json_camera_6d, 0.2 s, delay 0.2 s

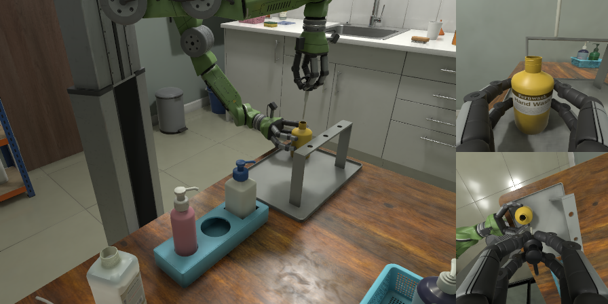R 232 -196 958, 1 88 48, 48 42 -77, 3, tips 19 -8 146, 18 11 146, -18 11 145, -18 -7 146. L 238 -43 1089, 73 38 -57, -68 36 -63, 59, tips 18 38 146, 18 -37 146, -18 -37 146, -18 38 146. Base. Camera 558, -2 -87 -48
{"right": {"position": [0.232, -0.196, 0.958], "rotation": [0.877, -0.236, 0.419, 0.481, 0.416, -0.772], "gripper": 0.003, "thumb": [0.019, -0.008, 0.146], "index": [0.018, 0.011, 0.146], "middle": [-0.018, 0.011, 0.145], "ring": [-0.018, -0.007, 0.146]}, "left": {"position": [0.238, -0.043, 1.089], "rotation": [0.036, -0.851, -0.523, -0.684, 0.361, -0.634], "gripper": 0.059, "thumb": [0.018, 0.038, 0.146], "index": [0.018, -0.037, 0.146], "middle": [-0.018, -0.037, 0.146], "ring": [-0.018, 0.038, 0.146]}, "base": [0.000, 0.000, 0.000]}

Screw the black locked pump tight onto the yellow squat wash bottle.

{"right": {"position": [0.237, -0.199, 1.000], "rotation": [0.814, -0.294, 0.501, 0.580, 0.387, -0.717], "gripper": 0.000, "thumb": [0.018, 0.000, 0.142], "index": [0.018, -0.002, 0.141], "middle": [-0.018, 0.001, 0.141], "ring": [-0.018, 0.006, 0.140]}, "left": {"position": [0.237, -0.042, 1.090], "rotation": [0.036, -0.852, -0.522, -0.684, 0.360, -0.634], "gripper": 0.044, "thumb": [0.018, 0.005, 0.137], "index": [0.018, 0.010, 0.128], "middle": [-0.018, 0.009, 0.129], "ring": [-0.018, -0.008, 0.129]}, "base": [0.000, 0.000, 0.000]}
